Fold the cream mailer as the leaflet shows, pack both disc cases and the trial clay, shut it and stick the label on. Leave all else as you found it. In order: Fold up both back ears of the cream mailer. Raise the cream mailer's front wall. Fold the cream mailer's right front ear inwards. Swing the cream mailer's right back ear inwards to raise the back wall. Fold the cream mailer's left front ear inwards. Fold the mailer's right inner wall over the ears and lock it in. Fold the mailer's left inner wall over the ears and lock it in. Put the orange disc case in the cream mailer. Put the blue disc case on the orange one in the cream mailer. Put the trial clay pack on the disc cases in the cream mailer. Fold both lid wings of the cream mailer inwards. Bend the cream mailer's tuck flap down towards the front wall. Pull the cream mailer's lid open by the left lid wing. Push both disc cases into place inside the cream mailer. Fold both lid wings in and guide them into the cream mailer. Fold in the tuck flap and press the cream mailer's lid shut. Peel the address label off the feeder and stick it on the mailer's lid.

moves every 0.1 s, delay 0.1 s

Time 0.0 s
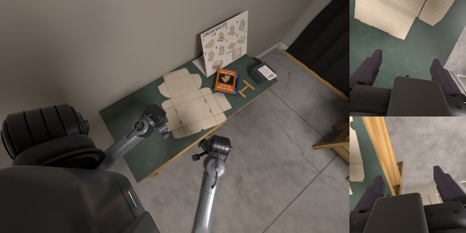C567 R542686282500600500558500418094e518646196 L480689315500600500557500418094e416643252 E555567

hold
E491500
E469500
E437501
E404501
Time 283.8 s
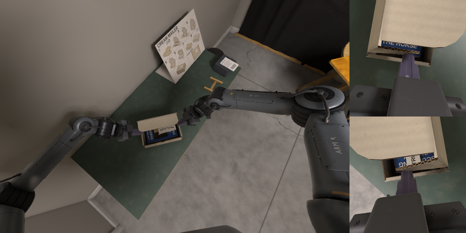C568 R509694313447584487475500597000e597589291 L453693299553584513524500403000e384617227 E492568

R501509495 L501509495
L501505498
R500502499
hold
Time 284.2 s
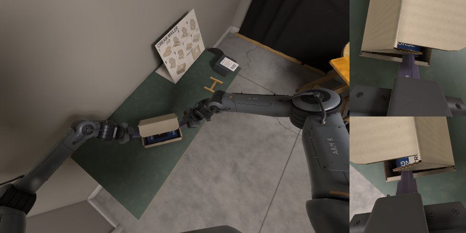C568 R509697312447584487475500597000e597591290 L453697298553584513524500403000e384618226 E492568

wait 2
R500497502 L496498500
R499493504 L491497499
R498490506 L486496499
R497488507 L484495499
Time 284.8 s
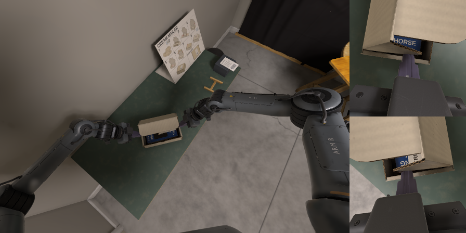C568 R509695313447584486475500597000e597589291 L451696298553584514524500403000e382617225 E492568

R497488508 L482493500
R497488509 L481492501500500500540
R497489509 L483491503501502499540
R497490510 L486491506503505498540
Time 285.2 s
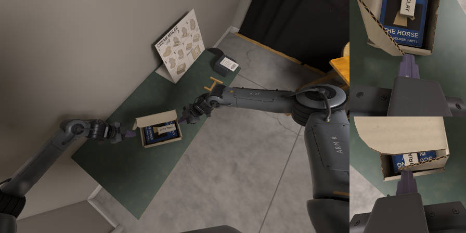C568 R508690316447584487475500597000e596587291 L444693297553584513524500403000e380614223 E492568

R498492509 L491491510505508495540
R498493506 L496491513507510493531
R498496503 L499491514509511493500
L500491514509512493500
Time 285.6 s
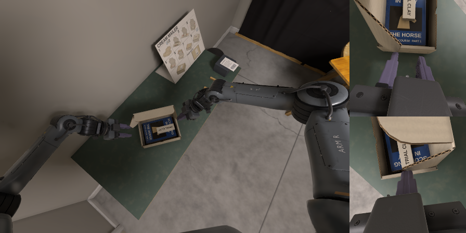C568 R507687320447584487475500597000e595585292 L440689301560579513514506401043e379612225 E492568

L500491513508512493500
L499491514508511493500
L499493512507510494500
L500495508505508495500
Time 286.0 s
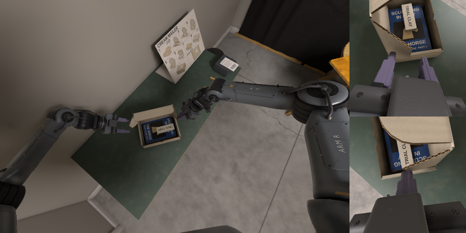C568 R507686320447584487475500597000e595585292 L439685308570570511497519402045e381611231 E492568

L500497505503504497500
hold
hold
hold
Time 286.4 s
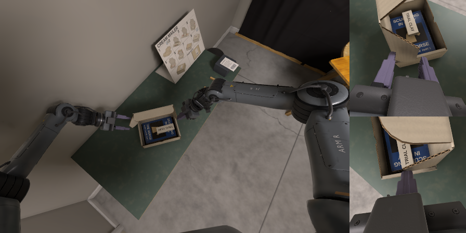C568 R507686320447584487475500597000e595585292 L439684310574566509491524403045e383610234 E492568

R502500500 L492496497
R504501499 L485491494500498500500
R506501498 L484488489500494500500
R507501498 L487486485500490499500e478492464
